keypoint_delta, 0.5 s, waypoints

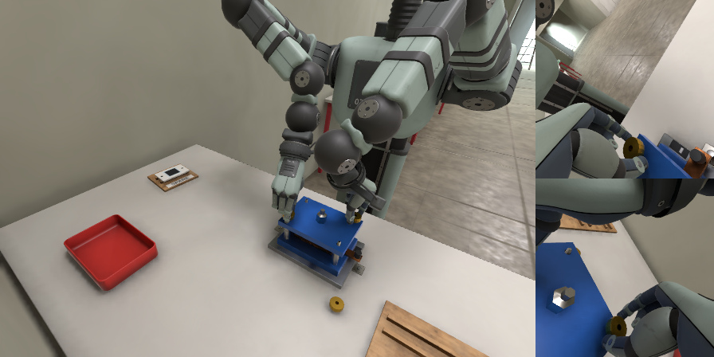R 54 356 420, 0 100 0, -35 0 -93, 12, tips 12 22 105, 13 57 106, 5 36 62, -8 34 56. L 193 357 414, 0 100 0, -75 0 -66, 13, tips 13 -22 104, 12 -58 106, 5 -36 62, -8 -34 55. Base. Camera 1239, 1 54 84, 100 -2 0

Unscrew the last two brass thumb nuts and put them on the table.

R499500500484501491517501511t502521493i503479493m500500495r500500496 L501502500522500502482500498t501482494i503522493m500500497r500500497 B500500500
